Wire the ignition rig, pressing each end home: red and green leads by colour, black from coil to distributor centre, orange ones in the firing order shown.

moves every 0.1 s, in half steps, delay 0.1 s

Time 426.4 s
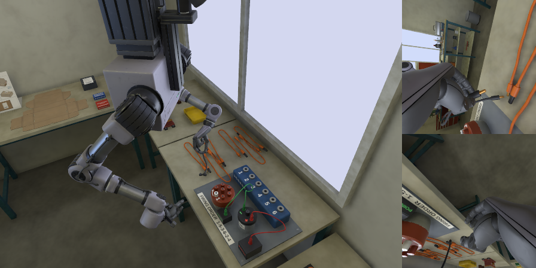C540 R464767444559513579469595508030t515524624i522569625m505569625r489540566l473538559e384681427 L491753518517577438598493518008t514465624i521442626m505442624r488457556l472459551e445683583

R488494526534508519500 L487486475492498501500
R489492522533508517500 L487486478492498501500
R494496513519504511500
R499498504507500504500 L498496496
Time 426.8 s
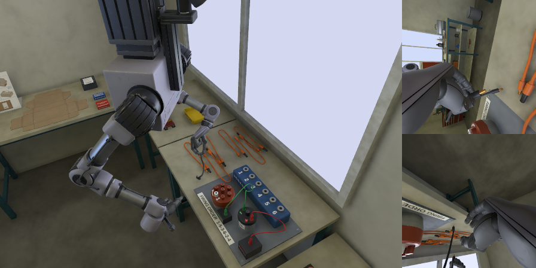C540 R462765449563503577458585531030t515524624i522569625m505569625r489540566l473538559e385682424 L489750513518573434598494520008t514465624i521442626m505442624r488457556l472459551e442683581

L500500500
R500500500500500500500
hold
hold
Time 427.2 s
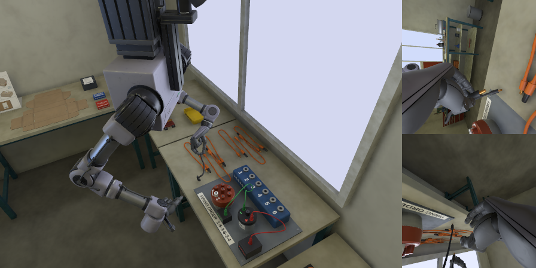C540 R462765449563503578457585532030t515524624i522569625m505569625r489540566l473538559e386683423 L489750513518573434598495520008t514465624i521442626m505442624r488457556l472459551e442683581

R497498510512504508500 L495494490496500499500
R492494519527508515500 L492488482493498499500
R490492523534508519500 L488484477492498501500
R492492519533508520500 L488484477492498501500
